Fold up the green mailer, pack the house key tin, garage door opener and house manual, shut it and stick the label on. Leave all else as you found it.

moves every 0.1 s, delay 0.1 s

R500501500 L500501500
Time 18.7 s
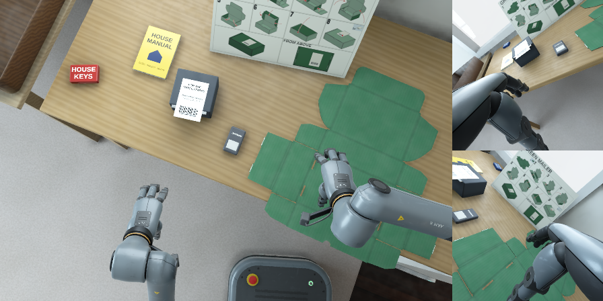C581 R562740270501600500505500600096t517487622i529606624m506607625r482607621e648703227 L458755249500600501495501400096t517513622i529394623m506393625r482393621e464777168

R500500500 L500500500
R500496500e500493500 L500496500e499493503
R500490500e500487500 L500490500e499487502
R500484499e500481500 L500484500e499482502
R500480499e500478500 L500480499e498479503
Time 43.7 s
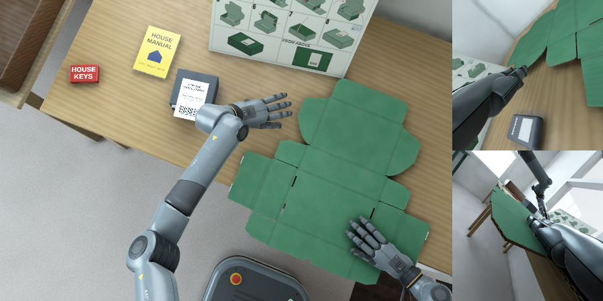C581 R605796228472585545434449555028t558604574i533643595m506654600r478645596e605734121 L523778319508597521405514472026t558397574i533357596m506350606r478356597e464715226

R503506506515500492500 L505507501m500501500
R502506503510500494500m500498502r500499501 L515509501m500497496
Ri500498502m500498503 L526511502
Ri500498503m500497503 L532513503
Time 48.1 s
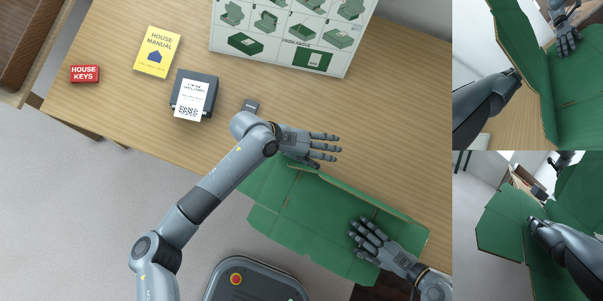C581 R608792223480596517431474568028t558603574i533642597m506654600r478644597e612731120 L550762289525597503404524516028t557396574i533357596m506346601r478356597e462716223

Rr501488511 L490510465497503503500t502501500
Ri499493508 L490512466498502503500t504502500
L490516467498502504500m500500499
Ri499493507 L491519470498502504500t503501500m500501501
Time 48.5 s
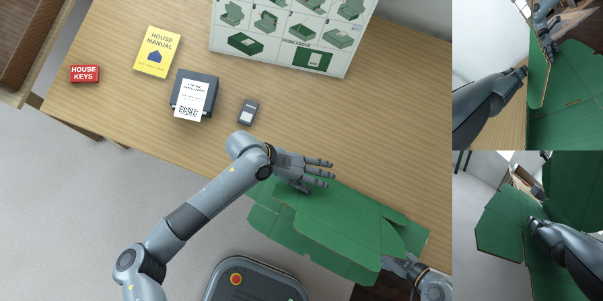C581 R607792223480596517431474568028t558603574i533642598m506654601r478644597e612731120 L546765275521598499404521520029t557397574i533357596m506345600r478356597e455718217

Ri499493507 L495516479499502502500m500502502
Rr501489510 L497511488499502501500
Rm500482516 L499507495t504501500
hold
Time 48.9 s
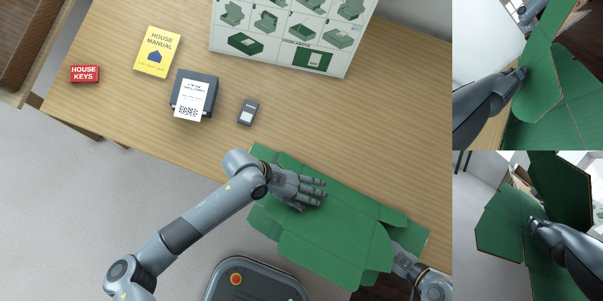C581 R607792223480596517431474568028t558603574i533642598m506654601r478644597e612731120 L542770265518598496404518521028t556396574i533357596m506347601r478356597e451720212

Ri499494506r501488511 Lt505502500
Rm500481516 Lt503501500
L502501504
L507492519502499499500t505502500
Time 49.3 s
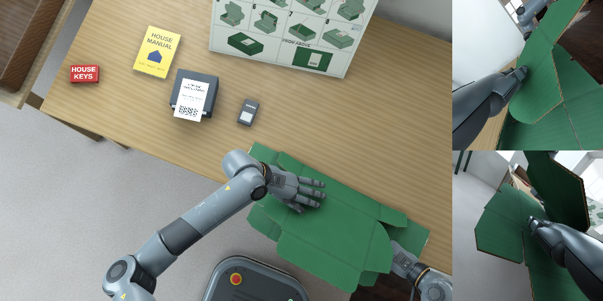C581 R607792223480596517431474568028t558603574i533642598m506654601r478644597e612731120 L542771264518598496404518521028t558397574i533357596m506347601r478356597e450720212

Ri499495505m500481517 L512484537503498497500t506502500
Rm500480517 L515483546503497496500
Rr501488512 L515487547503495496500t502501500
Ri499495505m500480518 L514492547505494496500
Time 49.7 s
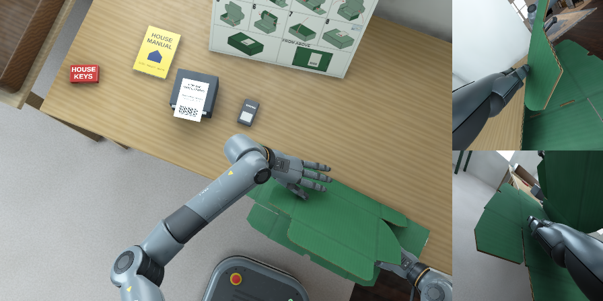C581 R607792223480596517431474568028t558603574i533642597m506653600r478644597e612731120 L546765277522598499404521519030t562399574i533357596m506347601r478356597e456718218

R502518492 L512497547506493497500
R501513493r501489511 L508503547506491498500t499500500
R500507494i499496504 L503508548506490498500t498499500
R499502494491499495500 L497511545507490499500t496498500
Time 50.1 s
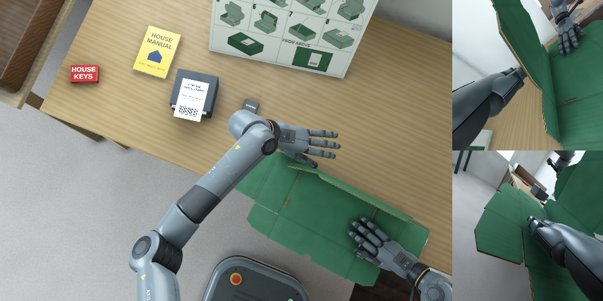C581 R607791223480597516431474568027t558603574i533641598m506653601r478643598e612731120 L551762297526596508404525511030t563399574i533357596m506347601r478356597e466715226

R499497495 L492510540507490501500t496498500
R499490496493499496500i500501499r501491508 L482506526505491504500
R499485499494499496500i500504496m500485512 L472501511502492507500t499500500
R499485506494497494500r500501499 L461497496500494510500
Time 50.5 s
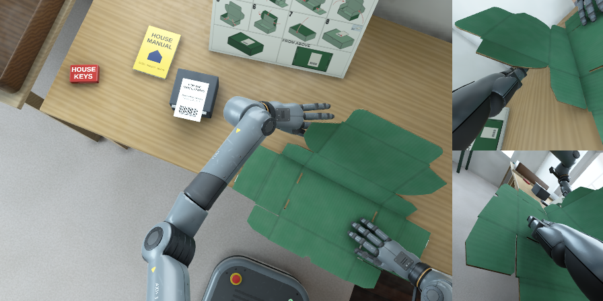C581 R607787223482598512431479569021t558603574i533638601m506643611r479635607e613731118 L546765314522596519403523499028t559397574i533357596m506347601r478356597e471713230

R499488514494494493500i500503497m500495503r499508493 L455494487499495513500t499500500
R500491520495493492500m500500499r499509492 L454493481497495513500
R500492522495492491500m500513490r499507493 L458494477496494512500
R499493522495492491500m500515488r499505494 L464495470494492509500
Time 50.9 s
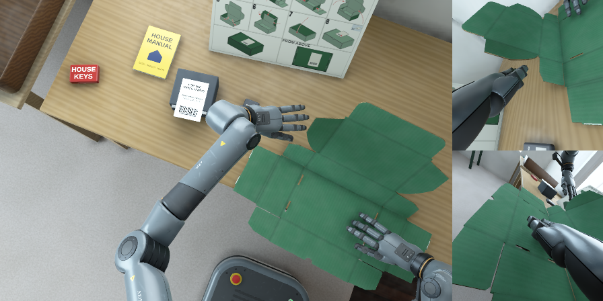C581 R607781227491599504425490565018t558603574i533642597m506633618r479639603e617730125 L528763309504598519401506490028t558397574i533357596m506347601r478356597e456712225

R498493522496492492500 L470497463493490505500
R498493521496492492500m500509491 L475498457492489502500
R498493521496492492500 L479499453491489500500
R497496519496493493500 L482501452492490499500
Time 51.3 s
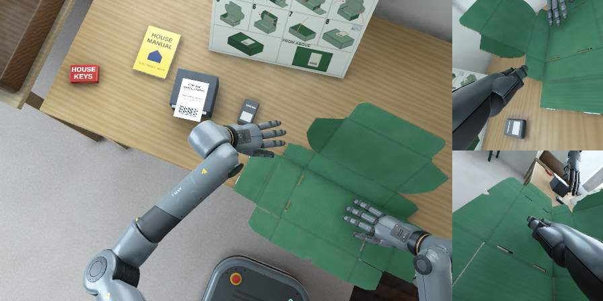C581 R607778237504600497417505555026t558603574i533643596m506649605r478644597e622728140 L514760293494599509403496476028t558397574i533357596m506347601r478356597e441712214

R498501516497495495500 L487505453493493499500
R498509509499497497500 L493510453496498498500
R500515502 L498515452499502496500
R503516498 L501518452500504495500
